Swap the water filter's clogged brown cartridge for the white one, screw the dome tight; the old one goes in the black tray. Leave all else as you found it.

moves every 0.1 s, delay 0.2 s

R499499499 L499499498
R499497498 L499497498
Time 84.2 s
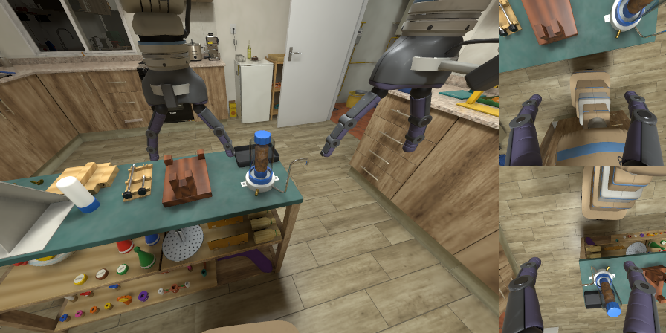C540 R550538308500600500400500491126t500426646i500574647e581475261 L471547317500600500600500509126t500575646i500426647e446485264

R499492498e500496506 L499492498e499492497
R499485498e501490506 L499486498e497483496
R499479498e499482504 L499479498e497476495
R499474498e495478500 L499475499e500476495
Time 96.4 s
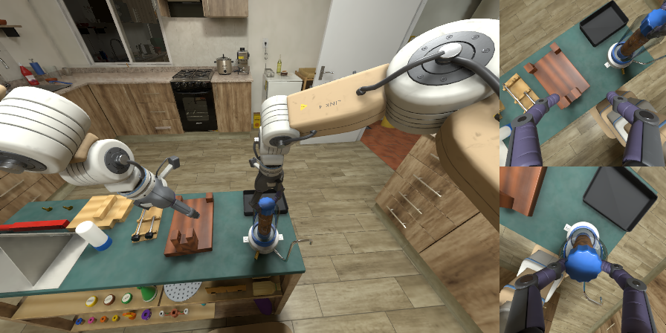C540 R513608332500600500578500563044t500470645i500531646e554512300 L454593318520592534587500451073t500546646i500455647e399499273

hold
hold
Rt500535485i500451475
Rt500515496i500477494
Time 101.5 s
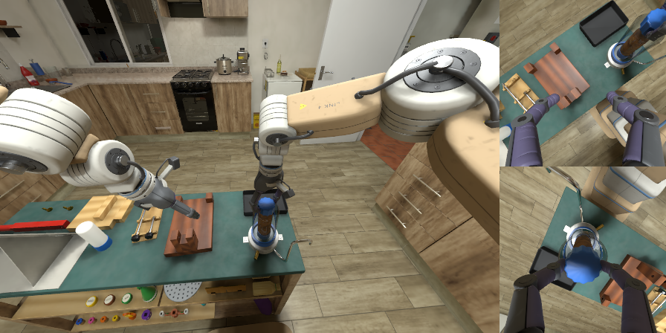C540 R513608332500600500420500440045t500469645i500531646e554515302 L454593318519592534587500451073t500546646i500455647e399499273

R500498498500442500500e497498498
R500498498500443500500e499504501
R500498498500443500500
R500498498500442500500e498501500
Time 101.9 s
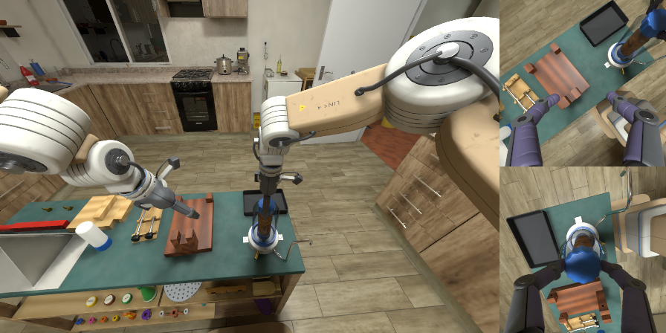C540 R513608332500600500491500400045t500469645i500531646e553512300 L454593318519592534587500451073t500546646i500455647e399499273

R500498498500442500500e499503501
R500498498500443501500e500502501
R500498498500442501500e500501500
R501498497500442500500e499501500
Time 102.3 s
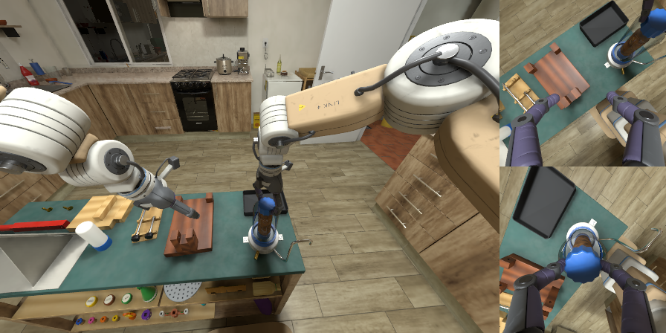C540 R513608332501600500566500425045t500470645i500531646e553512300 L454593318520592534587500451073t500546646i500455647e399499273

R501498498500443500500e498501500
R501498498500443500500e499502501
R501498498500442500500e499503501
R501498498500442500500e499503501
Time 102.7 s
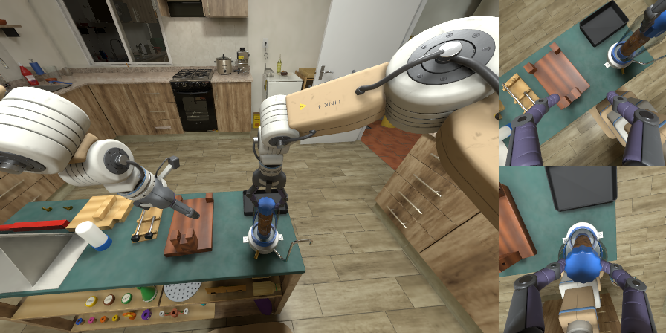C540 R513607332500600500600500497045t500470645i500531646e553512299 L454593318520592534587500451073t500546646i500455647e399499273

R501498498500444500500
R501498498500452500500e498499499
R501498498500463500500
R501498498499479500500
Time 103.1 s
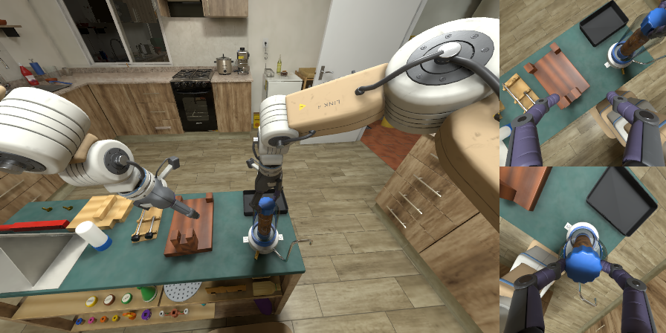C540 R513607332500600500571499571045t500470645i500531646e553511299 L454593318520592534587500451073t500546646i500455647e399499273

hold
R501498498500498501500
hold
hold
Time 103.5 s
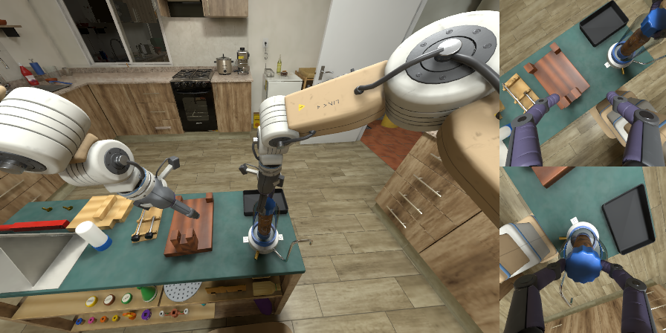C540 R513607332501600500542500591045t500470645i500531646e552511299 L454593318520592534587500451073t500546646i500455647e399499273

R501498499500501500500t500530489i500455480
R501498499500502500500t500511497i500483496
R501499498500502500500t500499500i500501500
R501499498500505500500t500497500i500503500
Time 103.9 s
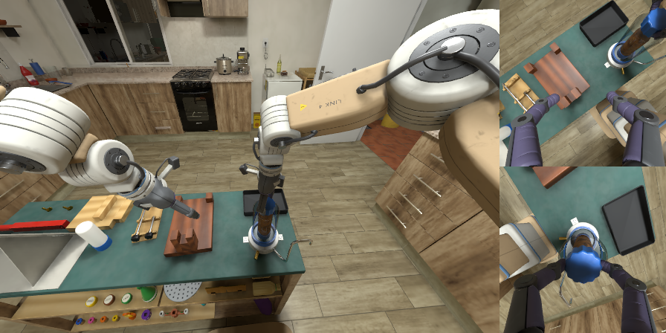C540 R513607332500600500542500591045t500470645i500531646e553510299 L454593318520592534587500451073t500546646i500455647e399499273

R501499499499517500500t500495500i500504500
R501499499500532500500t500492500i500506500
R502499499500545500500t500493501i500507500
R502499499500553500500t500496501i500504500
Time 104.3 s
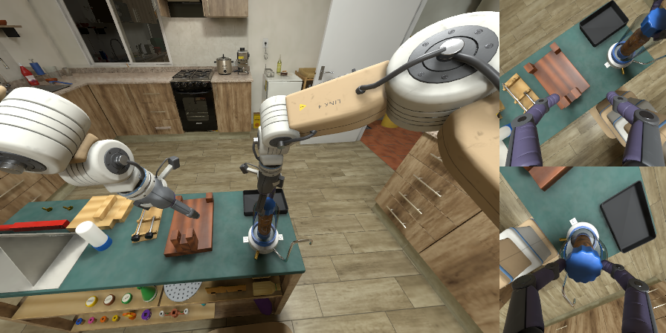C540 R513607332500600500551500586052t500466645i500535646e553511300 L454593318520592534587500451073t500546646i500455647e399499273

R501499499500557500500i500501500
R501499499500557500500
R501499498500558500500
R501499498500557500500
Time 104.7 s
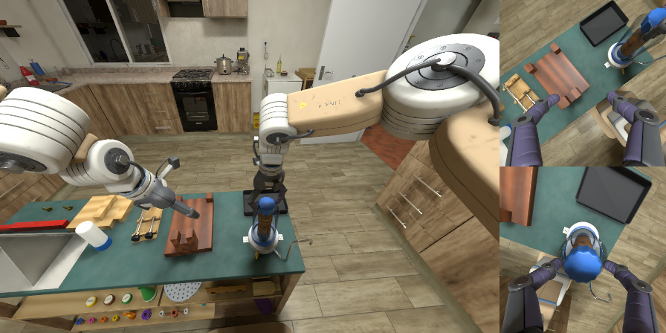C540 R513607332500600500595500532064t500460646i500540646e555515302 L454593318520592534587500451073t500546646i500455647e399499273

R501499498501557500500
R501499499501557499500e498505501
R501499499500558499500e496500499
R500498499500558500500e496499499
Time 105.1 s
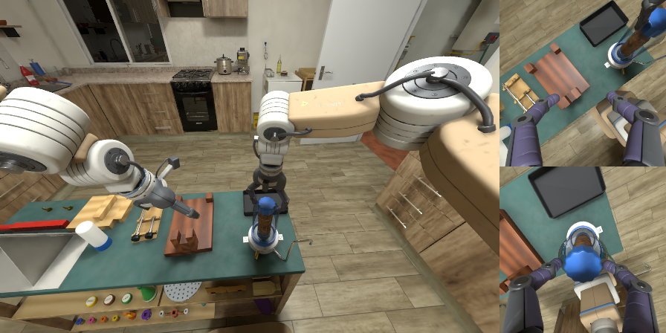C540 R513607332500600500588500452063t500460646i500540646e557520304 L454593318520592534587500451073t500546646i500455647e399499273

R501499498500558500500e498501500
R501499498500557500500e498501500
R501499498500558500500e498501500
R501499499500558500500e498502500
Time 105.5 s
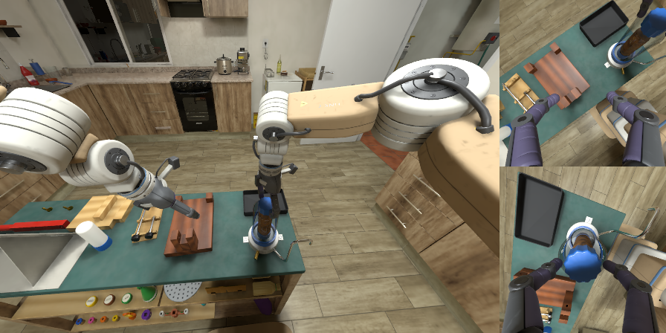C540 R513607332500600500526500403063t500460646i500540646e556520304 L454593318520592534587500451073t500546646i500455647e399499273

R501499499500558500500e498502500
R501499498500557500500e498501500
R501498498500557500500e498501500
R501498499500558500500e498499499
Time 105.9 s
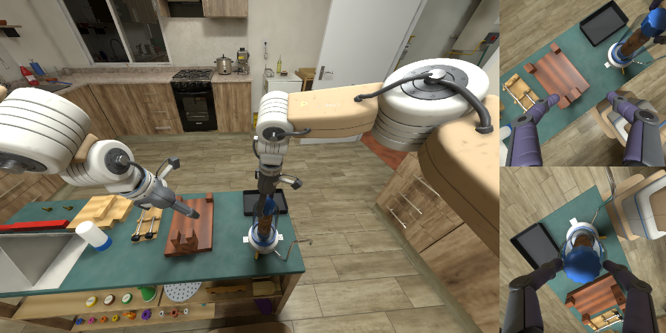C540 R513607332500600500446500416063t500460646i500540646e556520304 L454593318520592534587500451073t500546646i500455647e399499273

R501499499500558500500
R501499498500556500500e498501500
R501499498500549500500
R501498499501538500500e497498499
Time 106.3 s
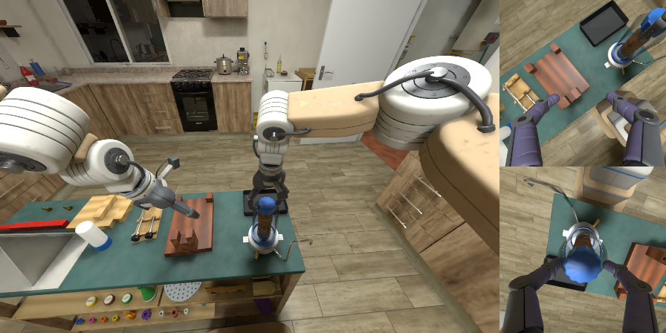C540 R513607332500600500402500481063t500460646i500540646e556520304 L454593318520592534587500451073t500546646i500455647e399499273

R501499499500522500500
hold
hold
Rt500505500i500495500
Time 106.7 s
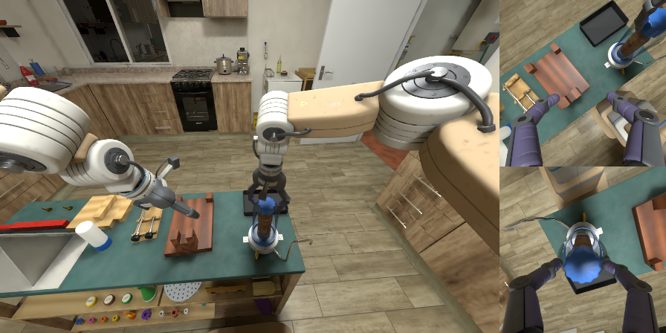C540 R513607332500600500407500536063t500460646i500540646e556519303 L454593318520592534587500451073t500546646i500455647e399499273

R501498498500498500500
Rt500505500i500495500
R502498498501498500500t500505500i500495500
Rt500505500i500495500
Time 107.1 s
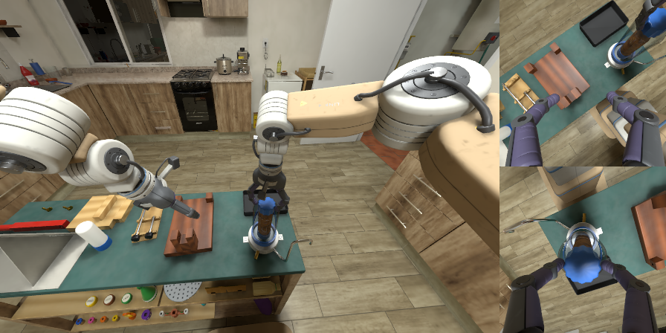C540 R513607332500600500406500535056t500464646i500536646e556520303 L454593318520592534587500451073t500546646i500455647e399499273

R501499499500498500500t500505500i500495500
Rt500501500i500499500
R501499499500496500500t500516496i500477494
R501499499500483500500t500531488i500457481
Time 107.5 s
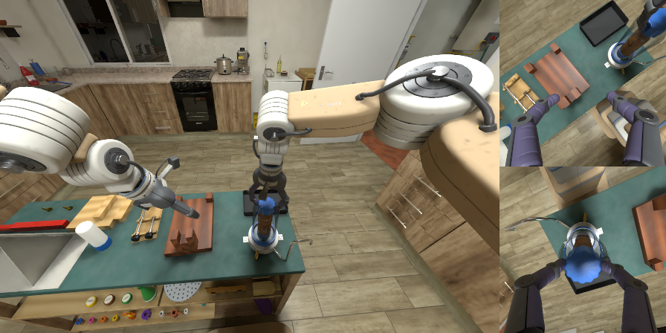C540 R513607332500600500406500533049t500467646i500533647e556519303 L454593318520592534587500451073t500546646i500455647e399499273

R501499499500468500500t500541481i500445469
R501498499500454500500e496491496
R501498499500447501500t500540481i500446469
R501498499500442501500
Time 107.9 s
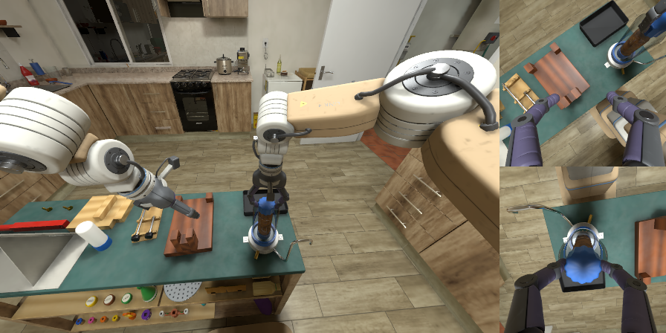C540 R513607332501600500400501503045t500469646i500531646e556518303 L454593318519592534587500451073t500546646i500455647e399499273

R500498499500442500500e493488493
R500498498500442500500
R500498498500442500500e494494496
R500498498500443500500e498500500
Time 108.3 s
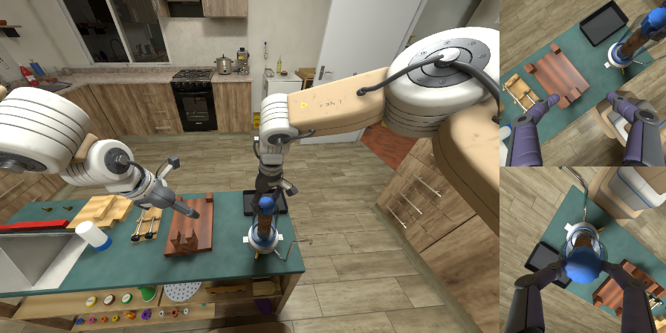C540 R513607332500600500429500430045t500470645i500531646e554513301 L454593318519592534587500451073t500546646i500455647e399499273

R500498498500443500500e499502501
R500498498500442500500
R500498497500443500500e499501500
R501498497500443500500e500503501
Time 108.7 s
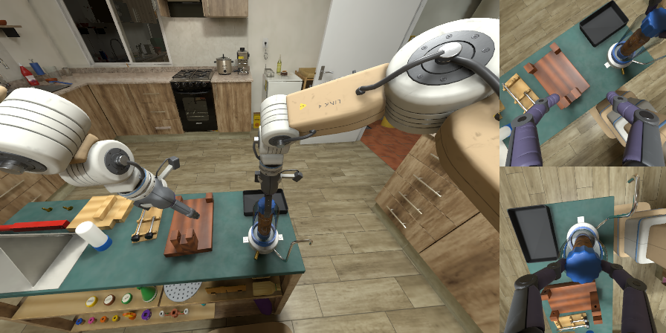C540 R513607332500600500503500400045t500470645i500531646e553512300 L454593318519592534587500451073t500546646i500455647e399499273

R501498497499442500500e500504501
R501498497500442500500e499501500
R501498497500443500500e499501500
R501498497500443500500e499502501
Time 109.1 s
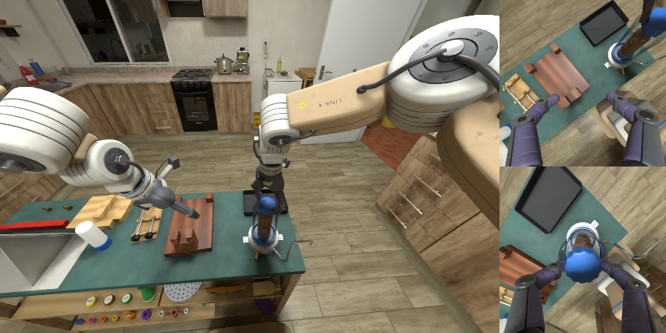C540 R513607332500600500575500433045t500470645i500531646e553511299 L454593318520592534587500451073t500546646i500455647e399499273

R501498497499443500500e499503501
R502498498499442500500e498502501
R502498498500443500500e498501500
R502498498500444500500e499502500
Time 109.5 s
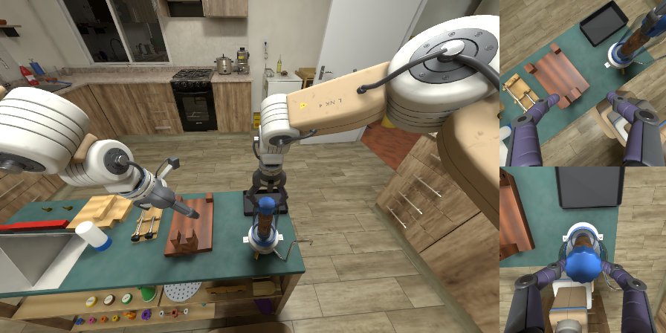C540 R513607332500600500600500510045t500470645i500531646e554511299 L454593318520592534587500451073t500546646i500455647e399499273

R502498498500445500500
R502498498500451500500
R502498498500463500500
R502498498500478500500
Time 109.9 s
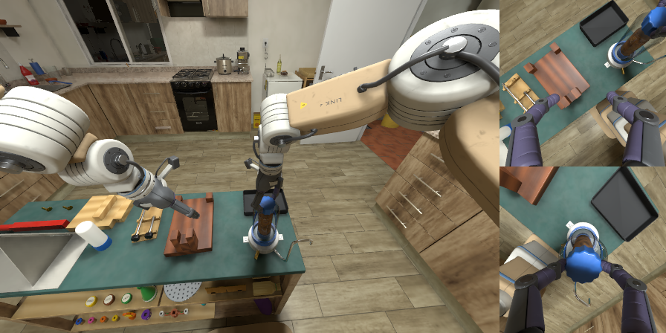C540 R513606332500600500563500578045t500470645i500531646e553511299 L454592318520592534587500451073t500546646i500455647e399499273

hold
hold
hold
R502498499500501500500t500521493i500468489
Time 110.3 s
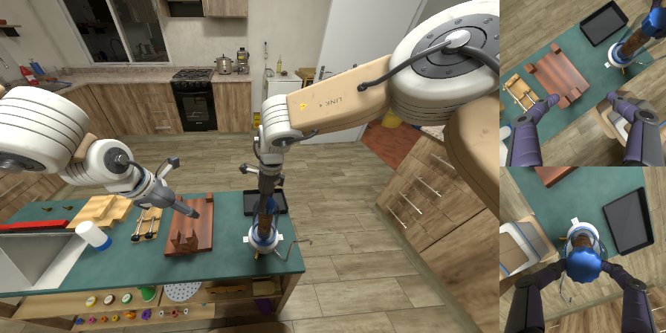C540 R513606332500600500540500592045t500470645i500531646e552509298 L454592318520592534587500451073t500546646i500455647e399499273

R502498499500502500500t500499500i500499500
R502499499t500498500i500502500
R502499498500505500500t500496500i500504500
R502499498500517500500t500493500i500507500
R501499499500532500500t500492500i500507500
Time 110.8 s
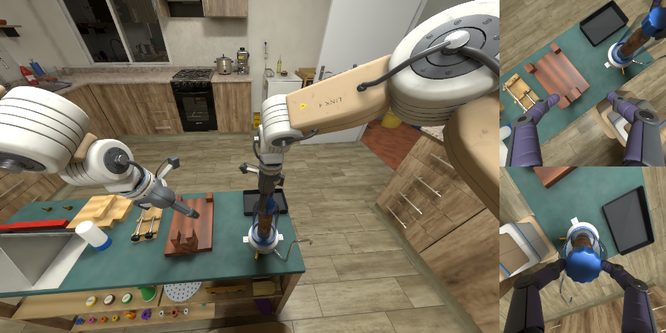C540 R513606332500600500542500591050t500467646i500534646e552509298 L454592318520592534587500451073t500546646i500455647e399499273

R501499500500546500500t500495500i500504500
R501499499500554500500
R501499498500556500500
R501499498500557500500
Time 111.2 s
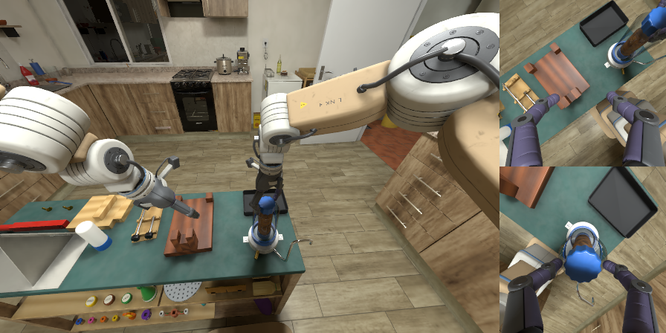C540 R513606332500600500580500560063t500460645i500540646e553511300 L454592318520592534587500451073t500546646i500455647e399499273

R501499499501556500500
R501499499500557500500
R501499499500557500500
R501499498500556500500
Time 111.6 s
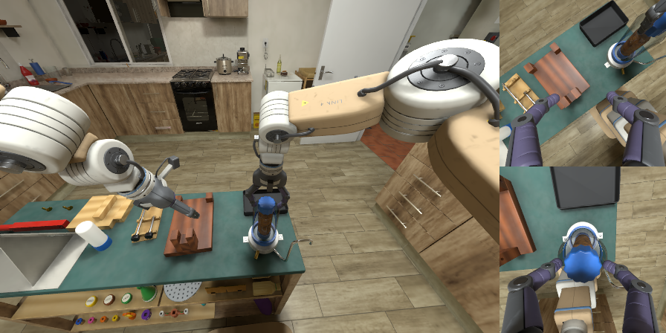C540 R513606332500600500598500482063t500460645i500540646e556516302 L454592318520592534587500451073t500546646i500455647e399499273

R501499498500557499500e498507502
R501499499500557500500e496500500
R500499499500558500500e496498499
R501499498500557500500
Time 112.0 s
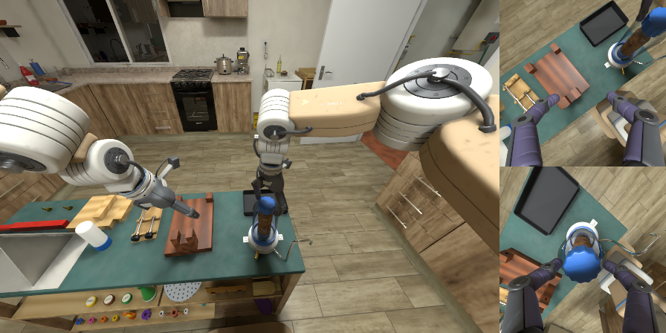C540 R513607332500600500555500417063t500460645i500540646e557520304 L454593318520592534587500451073t500546646i500455647e399499273

R501498498500558500500e497502500
R501499499500557500500e497499499
R501498499500557500500e497499499
R501498498500557500500e498501500
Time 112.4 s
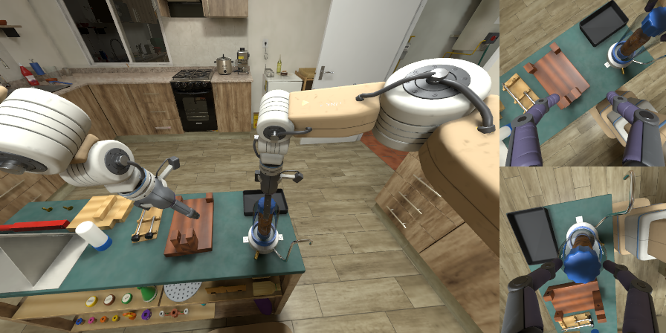C540 R513607332500600500477500403063t500460645i500540646e557520304 L454593318519592534587500451073t500546646i500455647e399499273

R501499498500557500500e498502500
R501499499500557500500e498502500
R501499499500557500500e497501500
R501498498500555500500
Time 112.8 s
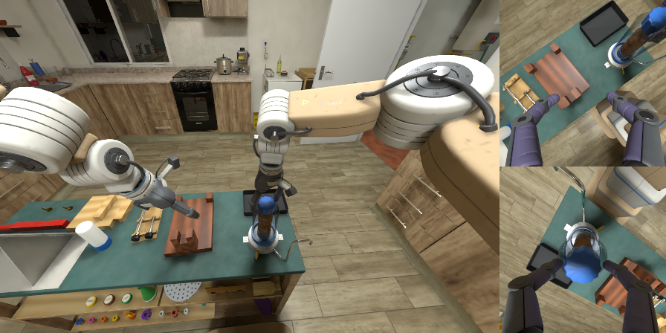C540 R513607332500600500413500450063t500460645i500540646e557519303 L454592318520592534587500451073t500546646i500455647e399499273

R501499498500549500500e498500500
R501500499500538500500
R501499499500522500500
hold
